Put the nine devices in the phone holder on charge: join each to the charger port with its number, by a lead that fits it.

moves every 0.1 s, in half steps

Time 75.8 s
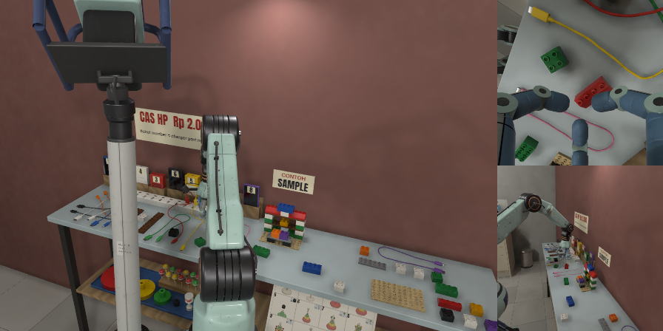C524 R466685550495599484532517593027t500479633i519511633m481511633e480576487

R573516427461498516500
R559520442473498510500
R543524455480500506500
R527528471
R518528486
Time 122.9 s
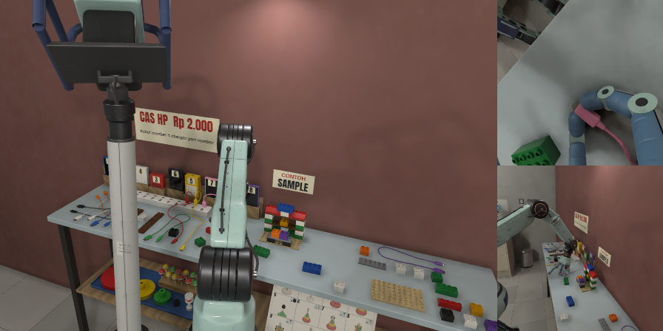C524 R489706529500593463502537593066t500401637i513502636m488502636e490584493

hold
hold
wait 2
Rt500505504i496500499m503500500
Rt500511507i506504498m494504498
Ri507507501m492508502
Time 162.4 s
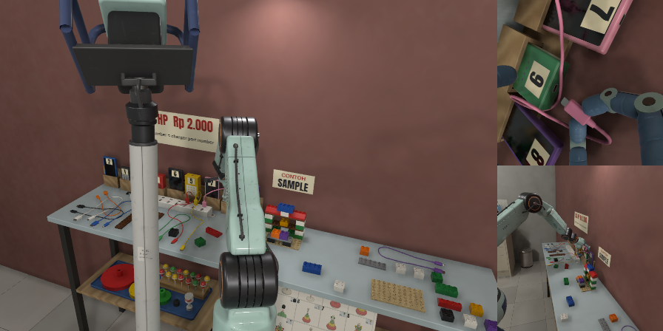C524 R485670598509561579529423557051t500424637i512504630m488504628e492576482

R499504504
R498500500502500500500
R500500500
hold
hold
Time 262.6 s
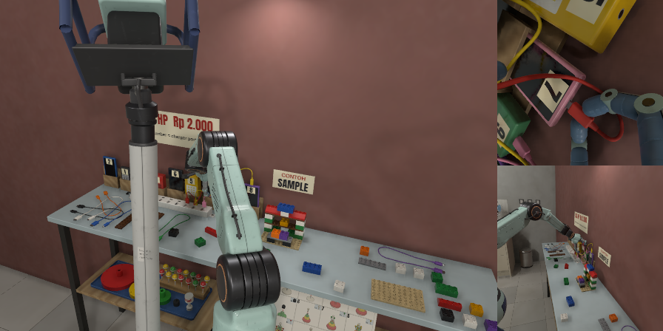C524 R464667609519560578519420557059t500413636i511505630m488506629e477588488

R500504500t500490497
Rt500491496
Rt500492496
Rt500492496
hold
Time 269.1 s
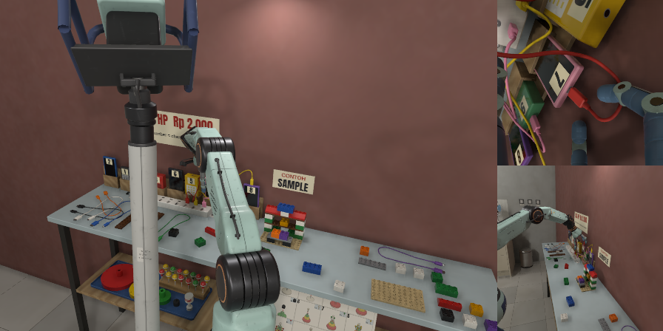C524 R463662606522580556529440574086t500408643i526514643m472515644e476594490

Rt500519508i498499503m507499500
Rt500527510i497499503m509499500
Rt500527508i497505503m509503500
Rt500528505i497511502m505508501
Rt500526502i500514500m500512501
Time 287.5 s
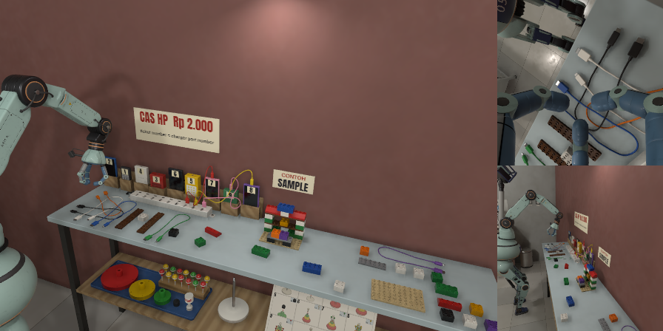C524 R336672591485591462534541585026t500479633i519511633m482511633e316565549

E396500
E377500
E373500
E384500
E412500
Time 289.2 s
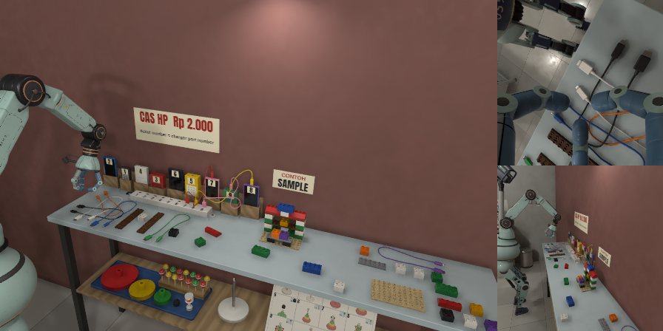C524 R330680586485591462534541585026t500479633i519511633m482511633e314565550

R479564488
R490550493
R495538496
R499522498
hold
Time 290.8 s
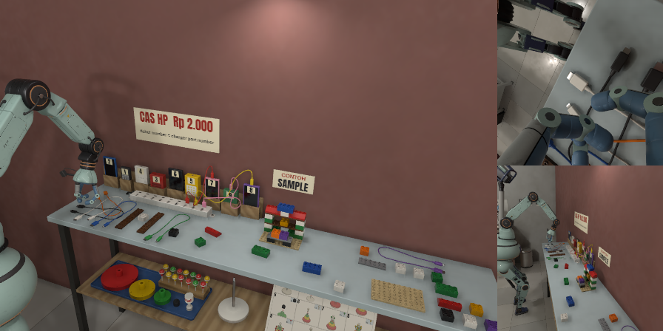C524 R327692584484591463535541584029t500526605i519511633m482511633e315569554

hold
R494516485t500501497
R488534469t500500498
R485542466500498500500t500500498
R487544472t500500499
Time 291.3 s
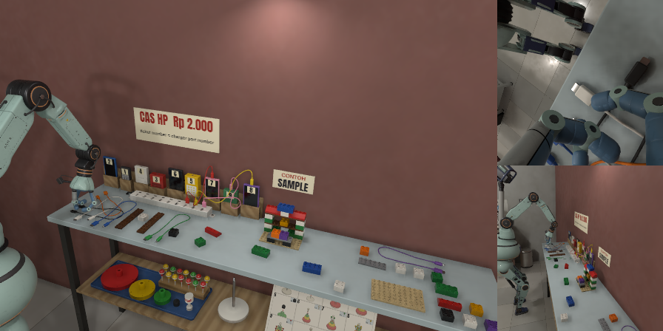C524 R324699579485591462534541585031t500528600i519511633m482511633e315570555

R492540481t500500501
R496532491
R498526494t500500502
R498520497
R500510500
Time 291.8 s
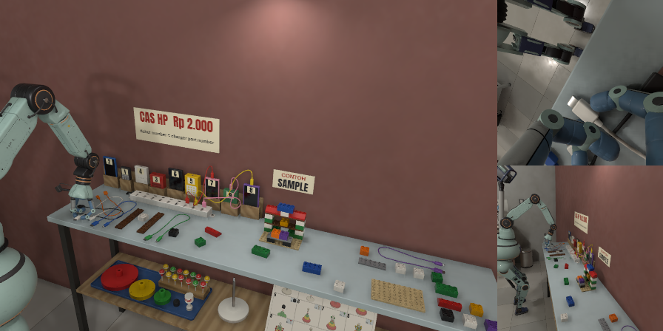C524 R323706577485591463534540585030t500528602i518510632m482510632e316574558

hold
Rt500500499
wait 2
R499500498
R499496498
hold
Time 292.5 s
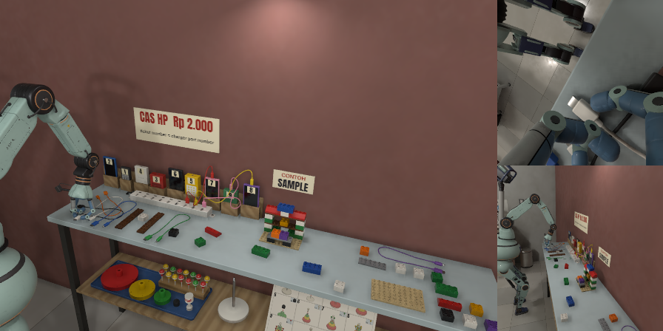C524 R323706576485591463534540585031t500528601i519510633m482510632e316574558

R500498500t500499498
hold
hold
Ri496498501m504498501
hold
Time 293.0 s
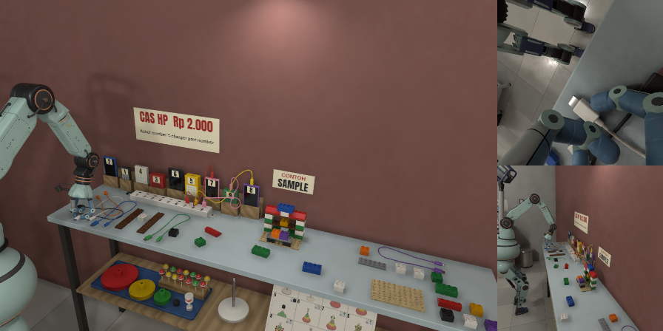C524 R323705576485591462534541585028t500527599i517510633m483510633e316574558

Rt500501501i493496495m507496495
Ri493496495m507496495
Rt500501502i492496495m507496495
Ri491498495m508497495
Rt500499498i491500495m508498495
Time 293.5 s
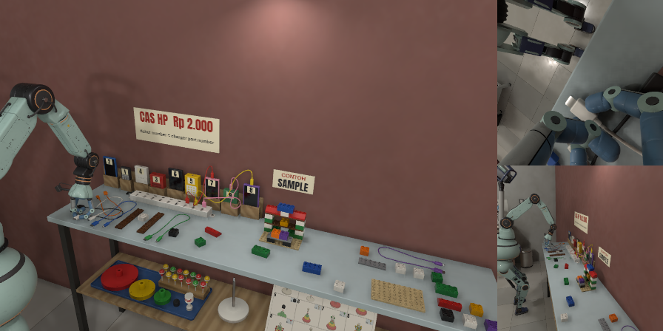C524 R323705576485591462534541585025t500528601i515506632m485506631e316574558

Rt500499499
Rt500499499
Rt500500499
hold
hold
hold
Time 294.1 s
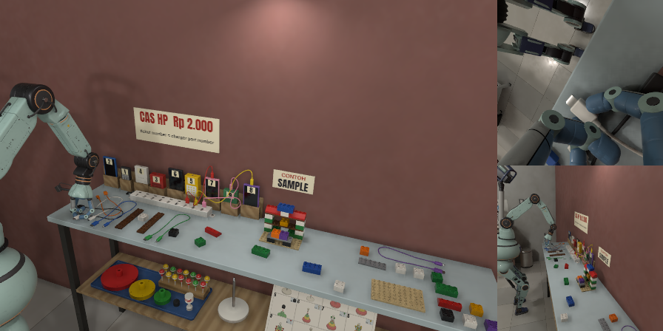C524 R323705576485591462534541585024t500527598i515507632m485506631e316574558

hold
R502484499
R502468499
R503450500
R506436501
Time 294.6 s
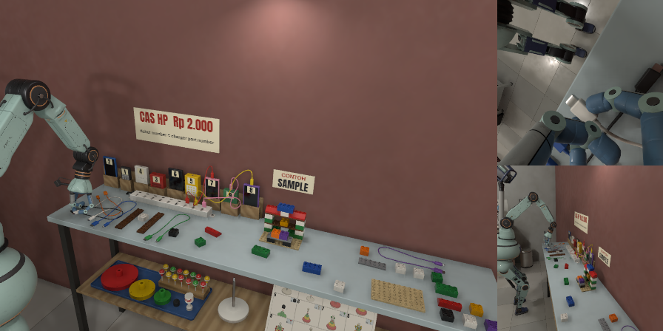C524 R324697577485592463534540585024t500527598i515507632m485506631e314570554

R510416500509496499500
R513404501518494497500
R516400501525492497500
R521398502532488497500
R524402502536486496500
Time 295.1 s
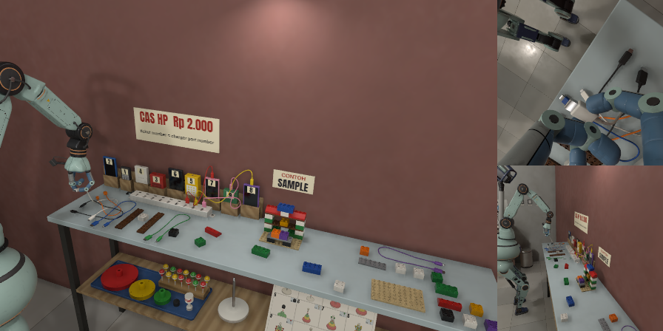C524 R329671578490598483528519594024t500527598i515507632m484506631e308552533

R528404504539486496500
R530404508542484497500
R533404511544484496500
R534406513545484494500
R535408517548484495500
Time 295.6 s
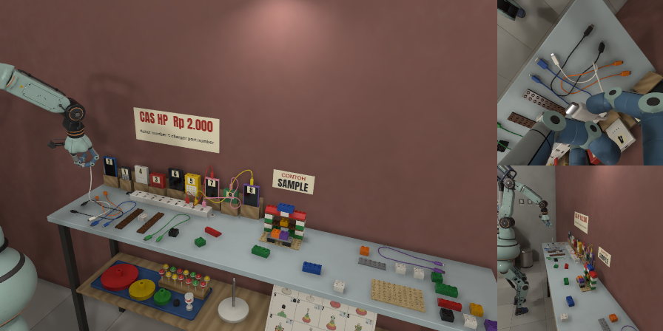C524 R337646582493597523514478597024t500527598i515507631m484505631e298542508

R536414529548484495500
R538418539546482496500
R538422546545482494500
R538424552545484494500
R535422549541486495500
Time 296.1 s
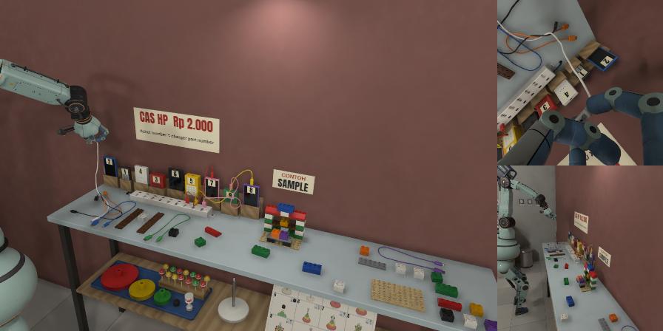C524 R347623595490580560499440580024t500527598i515507631m484505631e293541502

R530418542539486496500
R523414532536488496500
R518408524535490497500
R512410516528490497500t500498499
R508420511519494499500t500496502
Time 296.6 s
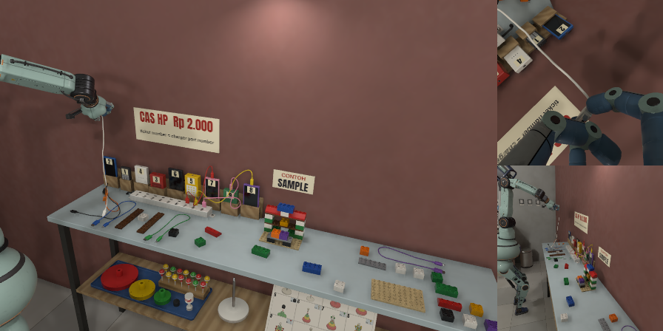C524 R352599602485560579489420559024t500527597i515508631m484505631e294541502

R506434508510496500500t500496503
R502450503504498499500t500496503
R501474502t500497500
R500492500t500500497
hold
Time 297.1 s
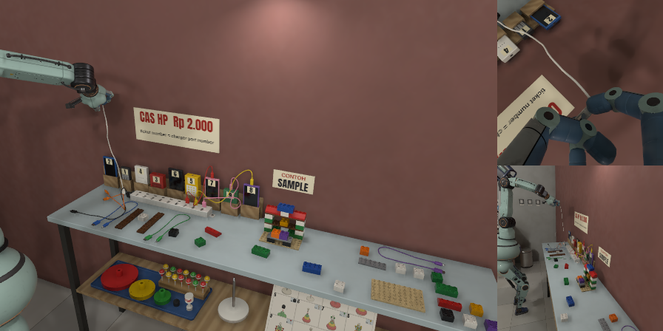C524 R353590603485557580489418556021t500523597i515508631m484505631e293541502

Rt500506500
Rt500505502
Rt500503503
hold
Rt500499499
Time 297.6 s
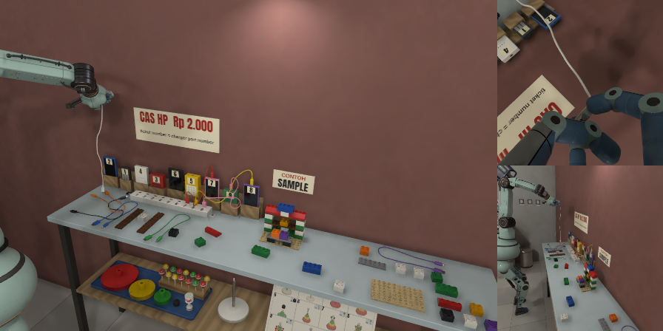C524 R353590603485557580489418556024t500528599i515508631m484505631e293541502

hold
hold
hold
hold
hold
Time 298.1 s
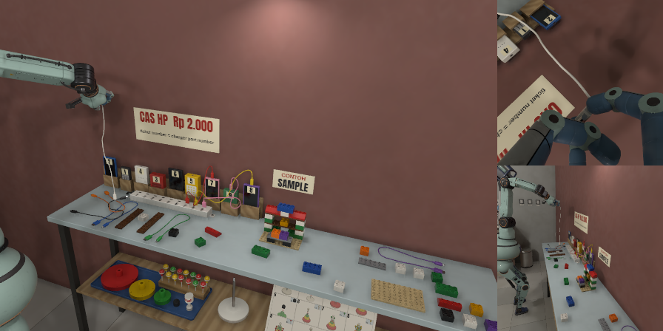C524 R353590603485557580489418556024t500527598i515508631m484505631e293541502

hold
hold
hold
hold
hold
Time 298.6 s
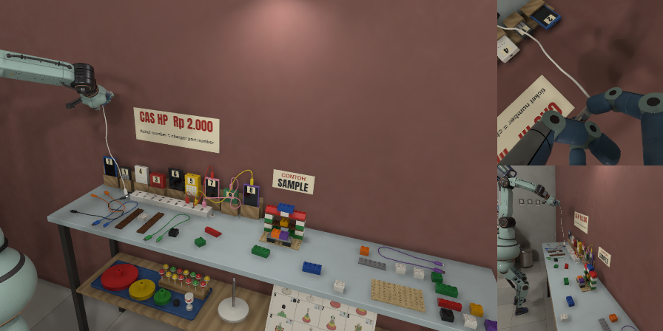C524 R353590603485557580489418556024t500527598i515508631m484505631e293541502

hold
hold
hold
hold
hold
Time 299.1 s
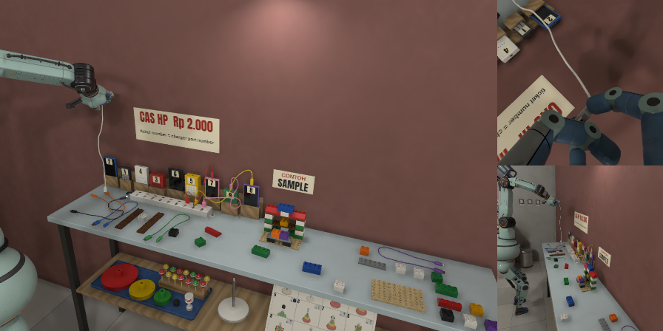C524 R353590603485557580489418556024t500527598i515508631m484505631e293541502

hold
hold
hold
hold
hold
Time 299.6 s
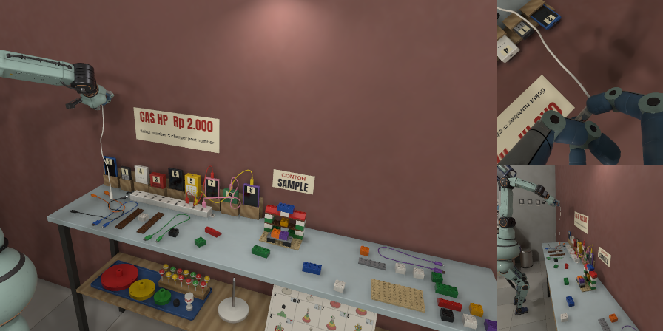C524 R353590603485557580489418556024t500527598i515508631m484505631e293541502

hold
hold
hold
hold
hold
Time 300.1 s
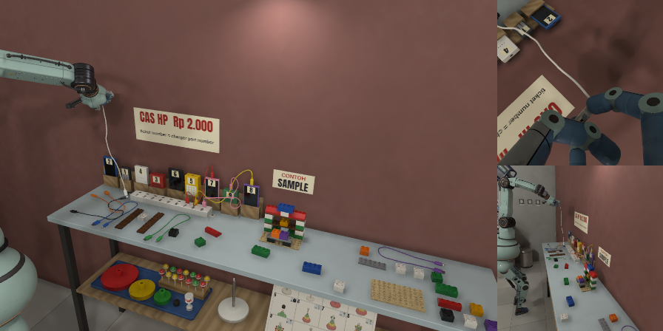C524 R353590603485557580489418556024t500527598i515508631m484505631e293541502

hold
hold
hold
hold
hold
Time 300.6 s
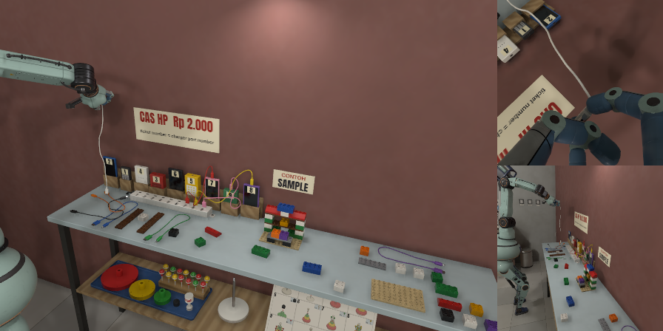C524 R353590603485557580489418556024t500527598i515508631m484505631e293541502

hold
hold
hold
hold
hold
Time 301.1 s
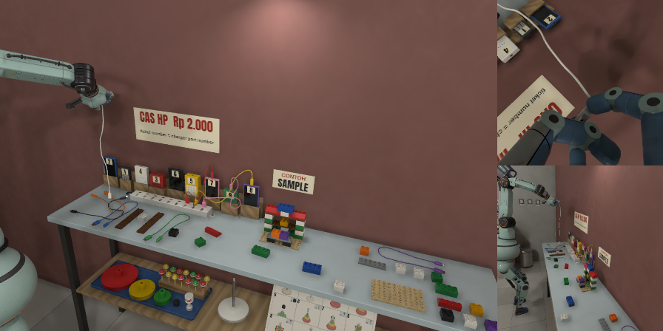C524 R353590603485557580489418556024t500527598i515508631m484505631e293541502

hold
hold
hold
hold
hold
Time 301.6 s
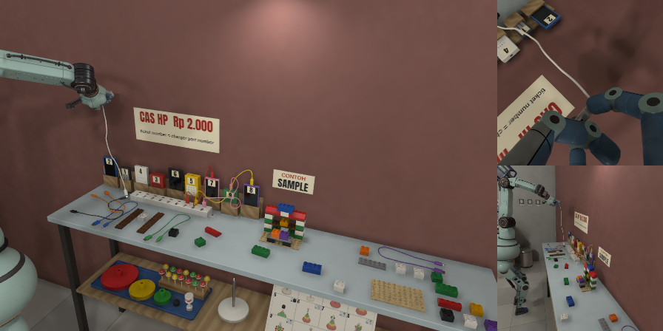C524 R353590603485557580489418556024t500527598i515508631m484505631e293541502

hold
hold
hold
hold
hold
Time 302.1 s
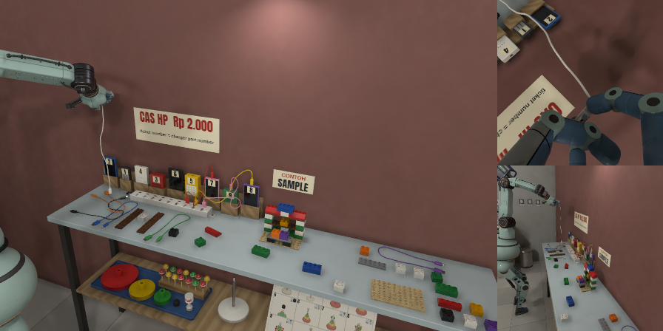C524 R353590603485557580489418556024t500527598i515508631m484505631e293541502

hold
hold
hold
hold
hold
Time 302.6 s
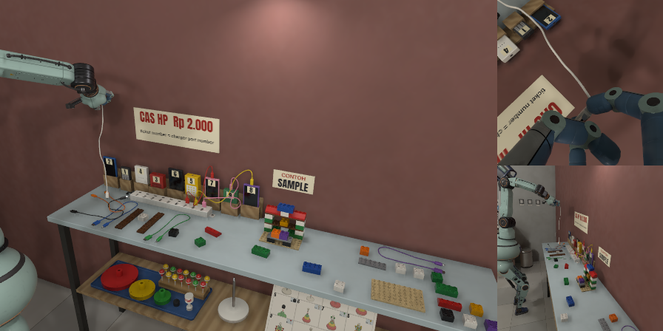C524 R353590603485557580489418556024t500527598i515508631m484505631e293541502

hold
hold
hold
hold
hold
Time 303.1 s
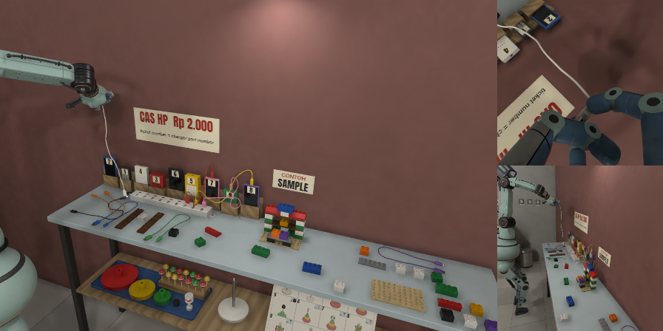C524 R353590603485557580489418556024t500527598i515508631m484505631e293541502

hold
hold
hold
hold
hold
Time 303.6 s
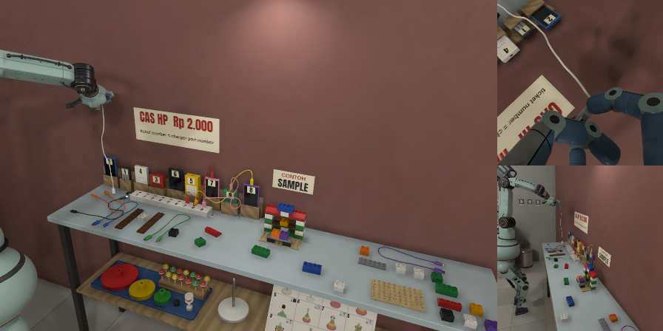C524 R353590603485557580489418556024t500527598i515508631m484505631e293541502

R494520505
R485542511
R477562516498502501500
R471576518496502501500
R463586517486504501500
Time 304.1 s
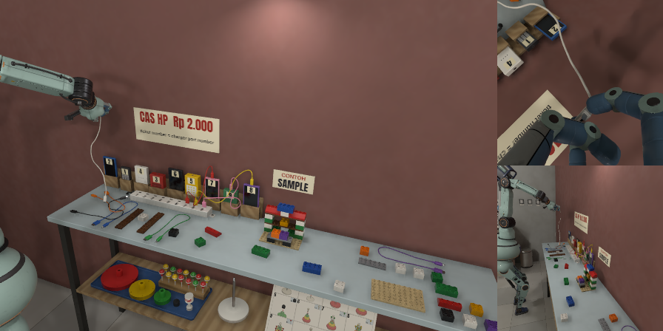C524 R348605607485560579490420559024t500527598i515508631m484505631e294541503

R459590515477510502500
R455592513470512502500
R455588513466512500500
R455588513463514500500
R455590510460516502500
